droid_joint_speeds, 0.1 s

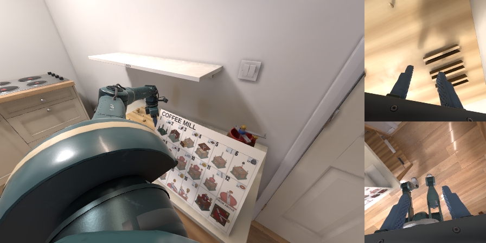R joints 135 36 -102 98 -52 100 -118, 391 -143 418, 0 0 -100, 0 -100 0, 60. L joints 68 83 -89 42 -75 75 -56, 305 740 74, 1 -3 -100, -23 -97 2, 43. Torso joints 405. Base. Head 57 34. Camera 77 75 551, 45 69 -56, 84 -54 0

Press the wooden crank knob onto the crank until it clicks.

[0.00, 0.00, 0.00, 0.00, 0.00, 0.00, 0.00, 0.45, -0.02, -0.03, 0.00, -0.07, 0.02, 0.00, -0.04, 0.61, 0.000, 0.000, 0.000, 0.00, 0.00, 0.00]
